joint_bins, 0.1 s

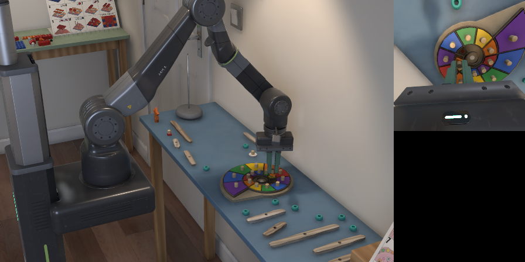R joints 5 52 86 0 42 -73, 566 -112 60, 0 0 -100, -92 39 0, 11. Torso joints 481. Base. Camera -278 -1510 981, 35 83 -44, 92 -39 -2

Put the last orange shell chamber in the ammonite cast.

128 129 128 128 127 128 0 128 128 128 128
